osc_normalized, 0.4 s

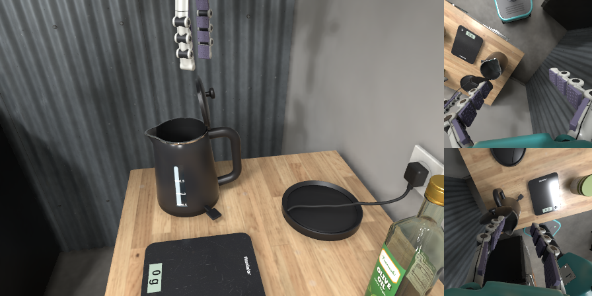R 644 -308 382, -1 0 -100, -96 -27 1, 56. L 610 -57 477, 0 0 -100, 0 100 0, 116. Camera 250 -677 531, 65 53 -54, 61 -79 -3

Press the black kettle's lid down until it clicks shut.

[0.377, 0.044, -0.101, 0.001, -0.006, 0.565, 0.11, 0.000, 0.000, 0.000, 0.000, 0.000, 0.000, -1.00]
